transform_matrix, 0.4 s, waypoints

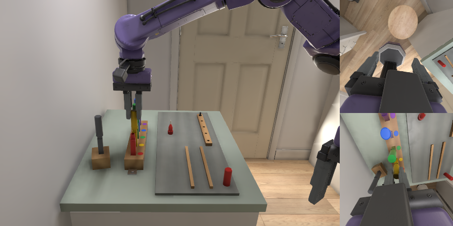R 534 -524 134, 0 0 -100, -82 57 0, 17. L 475 -7 165, 0 0 -100, 0 -100 0, 94. Camera 834 57 421, -54 -74 -40, -82 58 3
right matrix: -0.574 -0.819 -0.004 0.534 -0.819 0.574 0.000 -0.524 0.002 0.003 -1.000 0.134; gripper: 0.017
left matrix: 1.000 0.000 0.000 0.475 0.000 -1.000 0.000 -0.007 0.000 0.000 -1.000 0.165; gripper: 0.094

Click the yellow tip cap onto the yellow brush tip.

right matrix: -0.574 -0.819 0.004 0.534 -0.819 0.574 0.000 -0.524 -0.003 -0.003 -1.000 0.138; gripper: 0.032
